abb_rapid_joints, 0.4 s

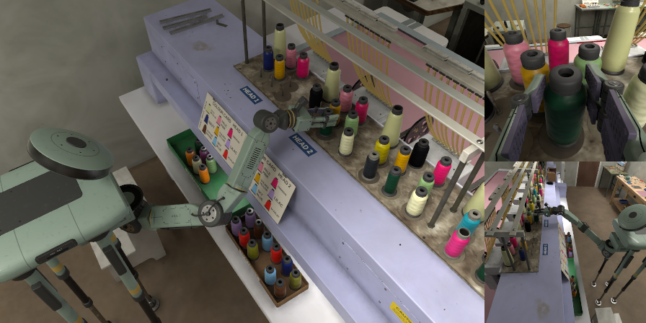R joints 50 104 -49 66 -127 65 26, 961 -231 557, 95 -19 -26, -20 -98 0, 45. Torso joints 609. Base. Camera 188 -1024 1561, 31 59 -75, 85 -53 -7
MoveAbsJ [50.0,104.3,-49.3,66.4,-126.9,64.9,25.8], vmax, fine, tool0;
g_MoveTo 45.1;
Set_torso [609.3];
Set_base [0.0,0.0,0.0];

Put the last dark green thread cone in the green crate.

MoveAbsJ [47.6,111.0,-46.6,58.7,-123.8,67.8,21.5], vmax, fine, tool0;
g_MoveTo 20.3;
Set_base [0.0,0.1,0.0];
